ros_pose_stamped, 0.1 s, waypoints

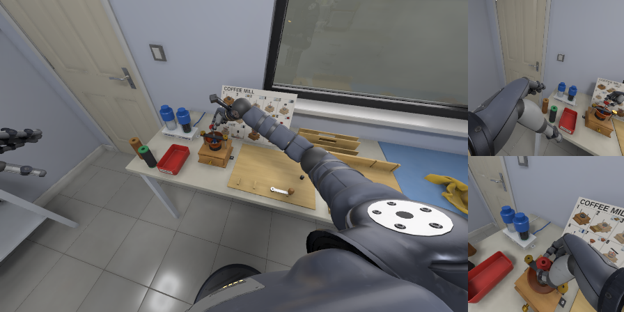R 708 -183 207, 19 52 -84, 94 -33 1, 16, tips 16 25 124, 15 67 125, 7 45 63, -10 43 57, -22 42 51. L 541 296 401, 28 -70 -65, -95 -12 -28, 96, tips 15 12 123, 21 -106 124, 4 -106 125, -13 -107 122, -28 -104 102. Base. Head -24 49. Camera 122 -32 675, 60 -27 -75, -41 -91 0
right_pose: {position: {x: 0.7084, y: -0.1827, z: 0.2069}, orientation: {x: -0.781, y: -0.555, z: -0.235, w: 0.164}}
right_gripper: {position: 0.0161}
right_thumb: {thumb_x: 0.0160, thumb_y: 0.0246, thumb_z: 0.1238}
right_index: {index_x: 0.0147, index_y: 0.0667, index_z: 0.1252}
right_middle: {middle_x: 0.0066, middle_y: 0.0448, middle_z: 0.0633}
right_ring: {ring_x: -0.0099, ring_y: 0.0430, ring_z: 0.0567}
right_little: {little_x: -0.0218, little_y: 0.0415, little_z: 0.0511}
left_pose: {position: {x: 0.5412, y: 0.2965, z: 0.4013}, orientation: {x: 0.644, y: -0.642, z: 0.383, w: 0.163}}
left_gripper: {position: 0.0960}
left_thumb: {thumb_x: 0.0150, thumb_y: 0.0120, thumb_z: 0.1231}
left_index: {index_x: 0.0211, index_y: -0.1056, index_z: 0.1242}
left_middle: {middle_x: 0.0040, middle_y: -0.1062, middle_z: 0.1253}
left_ring: {ring_x: -0.0126, ring_y: -0.1069, ring_z: 0.1215}
left_little: {little_x: -0.0281, little_y: -0.1044, little_z: 0.1022}
base: {forward: 0.0000, left: 0.0000, turn_left: 0.000}
head: {pan: -0.418, tilt: 0.853}

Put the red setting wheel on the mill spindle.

right_pose: {position: {x: 0.7089, y: -0.1844, z: 0.2047}, orientation: {x: -0.782, y: -0.553, z: -0.235, w: 0.166}}
right_gripper: {position: 0.0011}
right_thumb: {thumb_x: 0.0163, thumb_y: 0.0323, thumb_z: 0.1221}
right_index: {index_x: 0.0155, index_y: 0.0592, index_z: 0.1235}
right_middle: {middle_x: 0.0066, middle_y: 0.0448, middle_z: 0.0635}
right_ring: {ring_x: -0.0100, ring_y: 0.0430, ring_z: 0.0568}
right_little: {little_x: -0.0212, little_y: 0.0407, little_z: 0.0516}
left_pose: {position: {x: 0.5412, y: 0.2968, z: 0.4012}, orientation: {x: 0.644, y: -0.642, z: 0.383, w: 0.163}}
base: {forward: -0.0002, left: 0.0000, turn_left: -0.001}
head: {pan: -0.404, tilt: 0.853}
